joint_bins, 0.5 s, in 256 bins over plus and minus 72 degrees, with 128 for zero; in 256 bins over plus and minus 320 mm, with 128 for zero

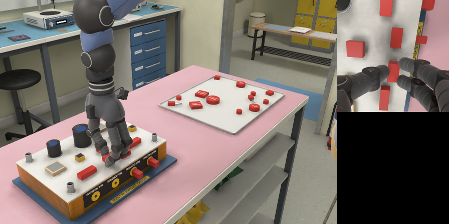R joints 92 6 -115 96 -65 1 0, 677 123 114, -2 0 -100, -100 1 2, 12, tips 0 -17 176, 15 18 178, -15 17 178. Torso joints 903. Base. Camera 108 608 616, 54 -70 -46, -79 -61 0

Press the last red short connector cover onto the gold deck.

126 128 127 126 129 128 126 0 128 128 128 128 128 128 128 128 128 128 128 128 128
